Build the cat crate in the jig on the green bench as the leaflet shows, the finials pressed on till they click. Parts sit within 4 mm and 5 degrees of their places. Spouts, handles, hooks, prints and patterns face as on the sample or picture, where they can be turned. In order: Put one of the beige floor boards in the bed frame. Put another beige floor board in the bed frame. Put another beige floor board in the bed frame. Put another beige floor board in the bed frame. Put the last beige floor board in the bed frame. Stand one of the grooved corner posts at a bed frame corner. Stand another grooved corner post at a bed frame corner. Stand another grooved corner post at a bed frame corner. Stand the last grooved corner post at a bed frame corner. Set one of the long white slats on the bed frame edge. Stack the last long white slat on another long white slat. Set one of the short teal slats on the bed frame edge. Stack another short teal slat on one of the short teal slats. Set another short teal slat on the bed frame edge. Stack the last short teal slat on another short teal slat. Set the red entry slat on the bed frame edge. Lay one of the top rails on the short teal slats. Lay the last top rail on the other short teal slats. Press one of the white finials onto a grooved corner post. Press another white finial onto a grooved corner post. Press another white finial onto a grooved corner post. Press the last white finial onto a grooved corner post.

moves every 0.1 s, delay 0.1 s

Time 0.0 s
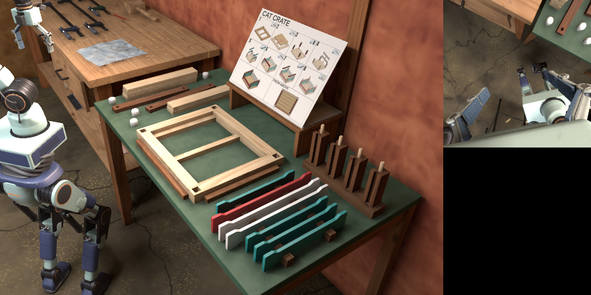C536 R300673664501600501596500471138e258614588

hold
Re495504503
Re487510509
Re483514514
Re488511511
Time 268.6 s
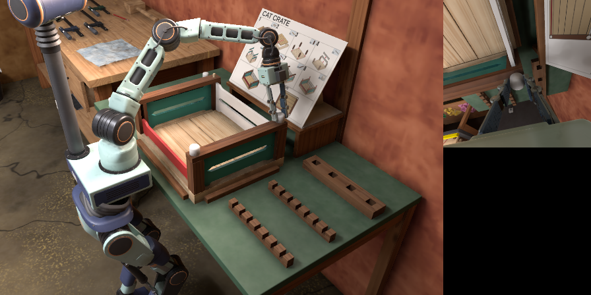C536 R556694565520594471583499555034e455627582

R500507500
R499509500
R499511500500500501500
R499511500
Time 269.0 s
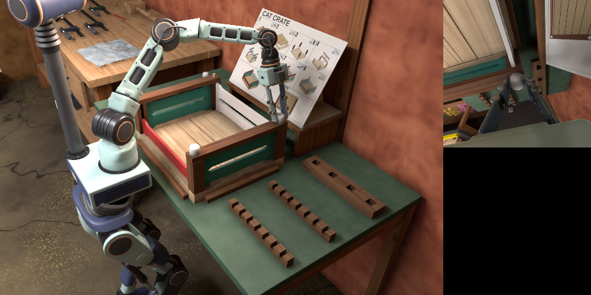C536 R556695565521593471583498555035e455627582

hold
hold
R500506500
R500504500500500500500
hold
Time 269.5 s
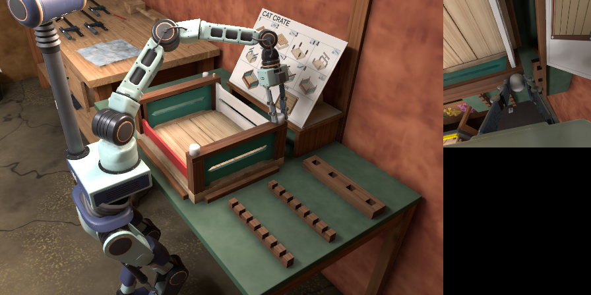C536 R556696565520593471583499555034e455628582

hold
R500500500
hold
hold
hold
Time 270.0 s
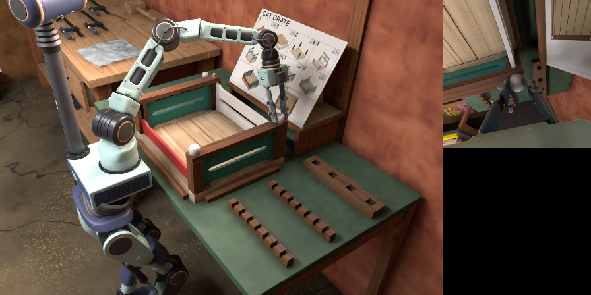C536 R556696565520593471583499555034e454627582

R500500500500500500513
hold
hold
hold
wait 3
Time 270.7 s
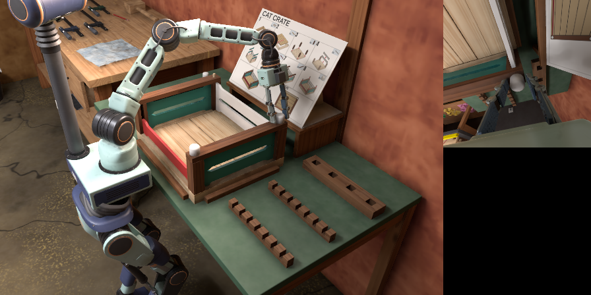C536 R556695565520593471583499555047e454627582

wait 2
R500496500
R500489500
R501480499
R501474500
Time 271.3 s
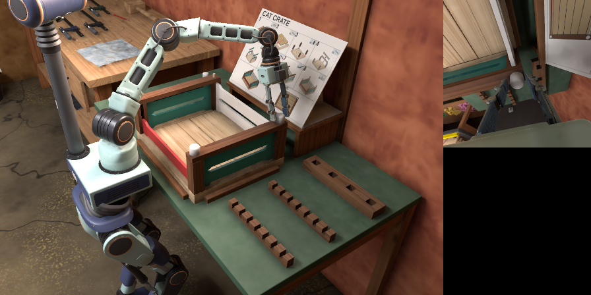C536 R556692565520593471583499555047e454627582

R500478500
R500485500
R500492500
hold
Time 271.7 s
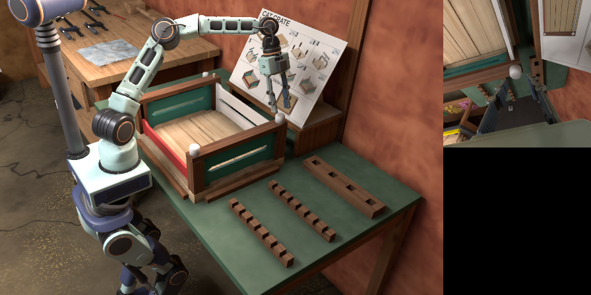C536 R556684565520593471583499555047e455625580

hold
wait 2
B500502500
B499506500
B498509500
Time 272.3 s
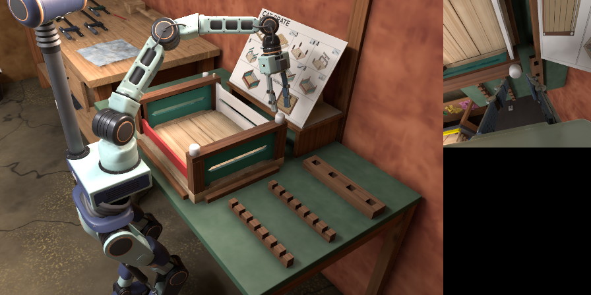C536 R556683565520593471583499555047e455625580

B498512500
B498515500
B497518499
B496521499
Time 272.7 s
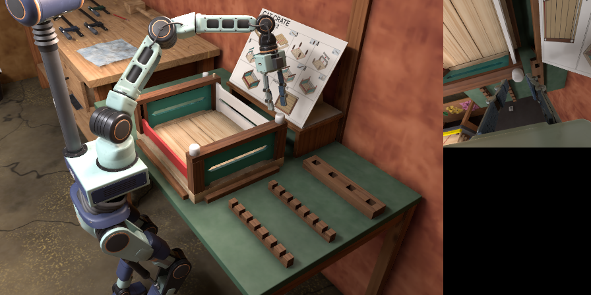C536 R552684569520594471583499555047e451625584

B496524500
B496526500
B496528500
B495531499
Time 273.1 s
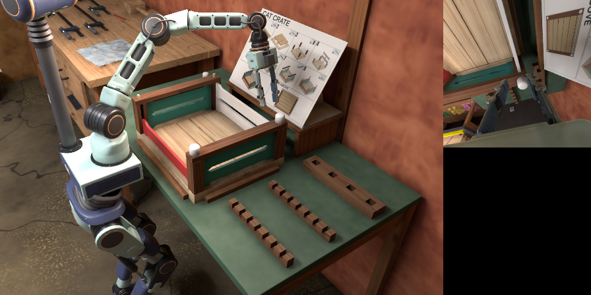C536 R545683576520593471584499555047e444625591

B494533499
B494534500
B494535500
B494537499
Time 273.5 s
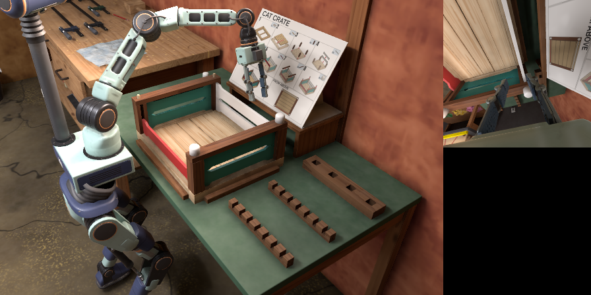C536 R535683586520593471584499555047e435625601

B494538499
B494539499
R500500500 B494539500
B494539500
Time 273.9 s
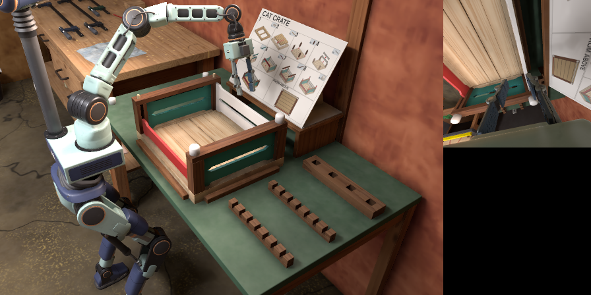C536 R524683598520593471584499555047e423625614

B493539499
B493539499
B494538499
B494537500
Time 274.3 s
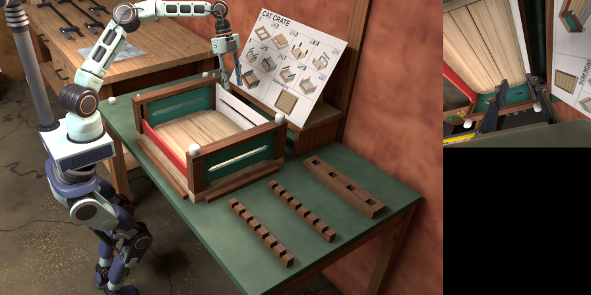C536 R512683611520593471584499554047e412625626

B494536500
B494535500
B495533499
B495530499
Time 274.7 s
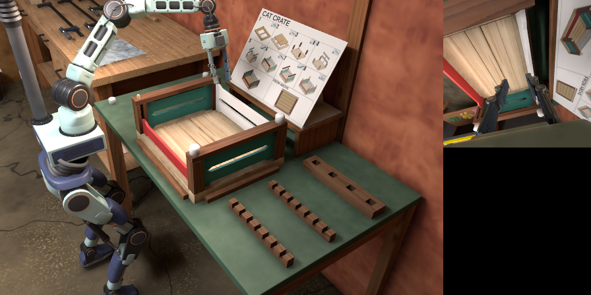C536 R501683622520593471584499554047e401625638

B495528499
B496527500
B496524500
B497521500
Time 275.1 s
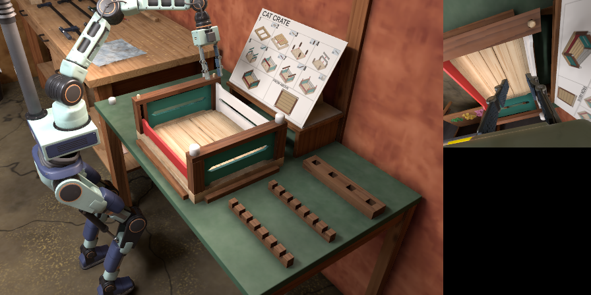C536 R493683631520593471584499554047e392625647

B497518500
B497516500
B498513499
B499510499
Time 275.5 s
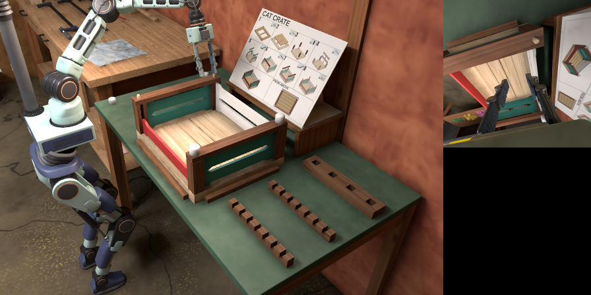C536 R487684638520593471584499554047e386625653

B499506500
hold
hold
hold
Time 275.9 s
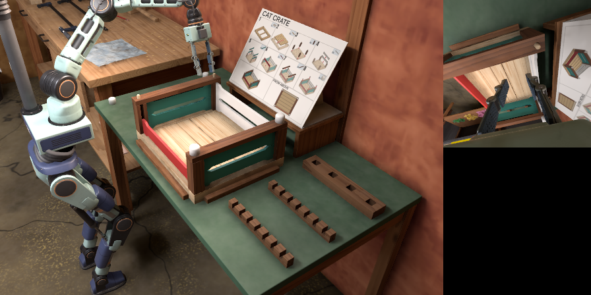C536 R485683640520593471584499554047e384625656

hold
hold
hold
Re500504505
Re501508509
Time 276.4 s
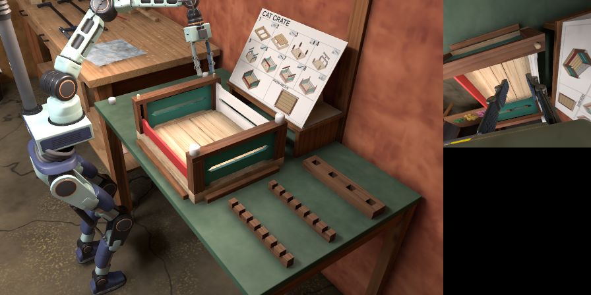C536 R485683640520593471584499554048e384625655

R500500500500500500506e501509510
R500494500e501507507
R498487501e501503502
R489479505501499501500e493494499
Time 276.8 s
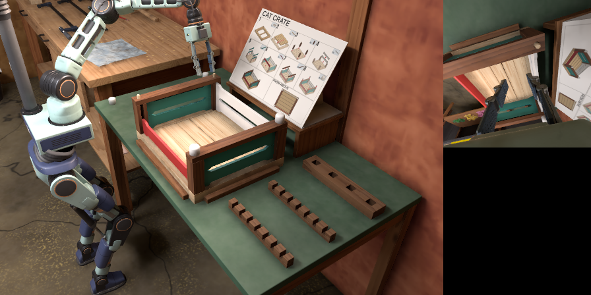C536 R485682640520593471584499554053e385629659

R478474509e482486499
R463480516502499501500
R450491522503498502500
R443498525504497503500
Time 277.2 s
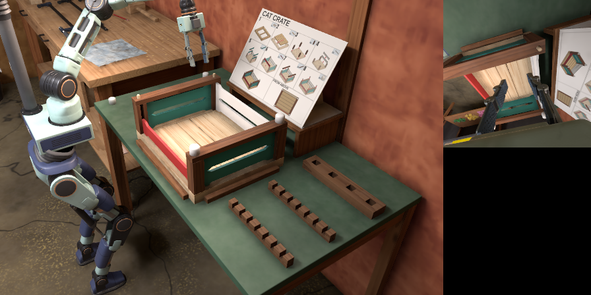C536 R476673644520594473583498555053e376623659

R443500525504497504500
R443501524503498504500
R442501525503498504500
R441503525503498504500
